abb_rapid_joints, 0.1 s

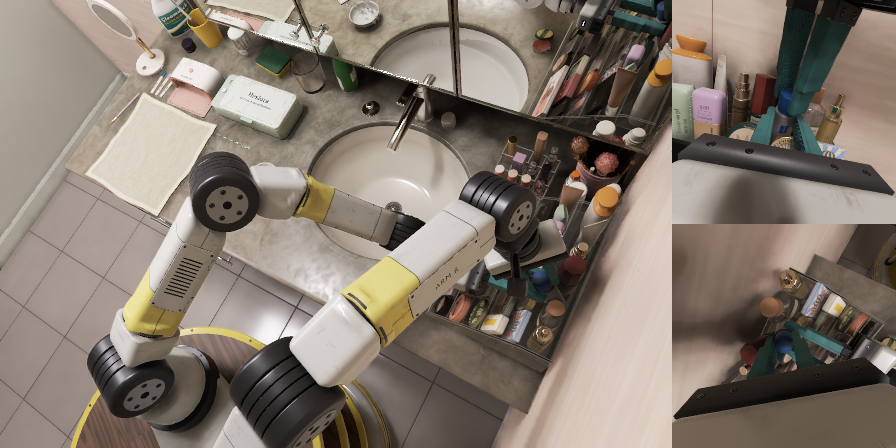R joints -17 45 -12 62 -19 69 128, 764 -140 1056, 16 -28 -95, -89 37 -26, 26. L joints 10 57 24 94 109 49 16, 767 -144 1019, 50 -86 -3, -86 -50 1, 29. Camera 531 -258 1937, 2 44 -90, 80 -54 -25
T_ROB_R: MoveAbsJ [-16.8,44.9,-12.1,61.5,-19.3,69.0,128.3], vmax, fine, tool0;
T_ROB_R: g_MoveTo 26.4;
T_ROB_L: MoveAbsJ [10.1,56.7,24.0,94.5,109.3,48.6,16.1], vmax, fine, tool0;
T_ROB_L: g_MoveTo 29.1;

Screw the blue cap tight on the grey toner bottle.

T_ROB_R: MoveAbsJ [-16.8,45.0,-12.1,61.2,-19.3,69.3,128.3], vmax, fine, tool0;
T_ROB_R: g_MoveTo 41.4;
T_ROB_L: MoveAbsJ [10.0,56.7,24.0,94.5,109.2,48.6,16.1], vmax, fine, tool0;
T_ROB_L: g_MoveTo 0.2;
